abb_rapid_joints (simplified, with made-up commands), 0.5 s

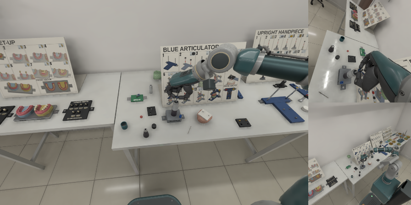R joints 119 64 -117 117 111 -48 -18, 470 -138 143, 0 0 -100, 46 89 0, 4, tips 17 32 106, 18 59 108, 7 43 69, -10 41 61, -21 40 55. Torso joints 559. Base. Head -6 49. Camera 131 -12 517, 65 -6 -75, -10 -100 0
MoveAbsJ [119.1,63.9,-117.4,116.8,110.7,-47.9,-17.6], v10, fine, tool0;
g_MoveTo 4.1;
Set_thumb [17.5,31.9,106.2];
Set_index [18.3,58.7,107.6];
Set_middle [6.6,43.2,68.7];
Set_ring [-9.6,41.1,60.7];
Set_little [-21.3,40.1,55.2];
Set_torso [558.8];
Set_base [0.0,0.0,0.0];
Set_head [-5.6,48.8];

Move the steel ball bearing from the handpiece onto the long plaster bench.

MoveAbsJ [121.7,63.7,-114.1,115.9,113.7,-52.6,-16.8], v80, fine, tool0;
g_MoveTo 2.8;
Set_thumb [17.3,32.7,105.6];
Set_index [18.4,56.7,106.6];
Set_middle [6.5,43.2,69.4];
Set_ring [-10.0,40.5,61.0];
Set_little [-21.0,40.0,55.2];
